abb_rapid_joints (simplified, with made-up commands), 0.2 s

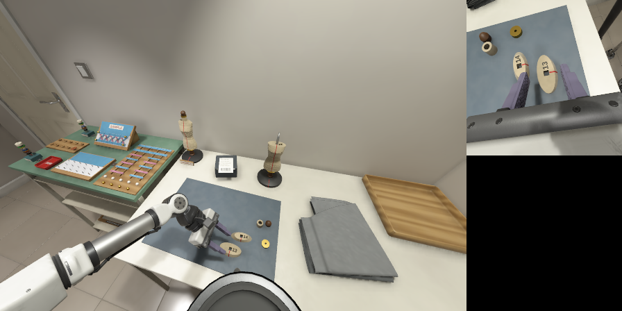R joints -106 95 112 132 53 63 91, 470 77 69, -9 -70 -71, -99 13 0, 51. Torso joints 655. Base. Head 9 40. Camera 254 13 656, 75 12 -65, 15 -99 0
MoveAbsJ [-105.7,95.0,111.7,131.7,52.7,62.8,90.8], v10, fine, tool0;
g_MoveTo 50.9;
Set_torso [655.0];
Set_base [0.0,0.0,0.0];
Set_head [8.9,40.2];

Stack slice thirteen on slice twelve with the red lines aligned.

MoveAbsJ [-105.2,94.4,112.8,131.9,53.8,61.9,90.5], v30, fine, tool0;
Set_base [-0.1,0.2,0.0];
